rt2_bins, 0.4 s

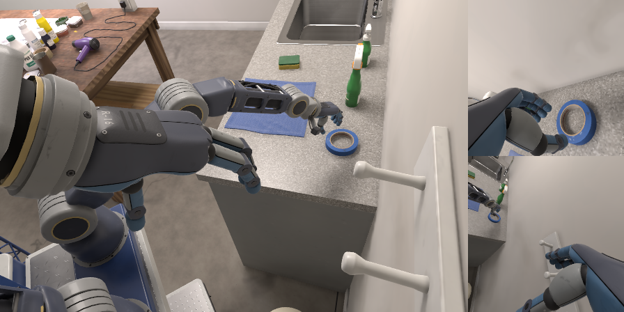R 480 -246 673, 0 0 -100, 100 0 0, 81, tips 13 -10 103, 18 89 104, 3 90 105, -11 90 102. L 959 144 138, 13 0 -99, -99 -2 -13, 41, tips 13 -13 104, 18 -66 105, 3 -66 105, -10 -67 102. Camera 485 -415 894, 16 63 -76, 88 -43 -18

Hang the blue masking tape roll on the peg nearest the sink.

0 128 128 128 128 128 128 0 128 128 128 128 128 128 128 128 128 128 128 128 140 130 84 128 128 128 125 128 128 128 128 128 128 128 128 128 128 128 128
